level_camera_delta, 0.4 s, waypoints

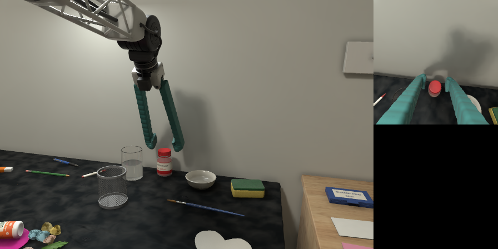R -72 334 1009, 12 87 48, 97 0 -25, 68. Camera 452, 0 26 97, 100 -1 0

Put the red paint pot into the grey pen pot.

R501510501500500500472
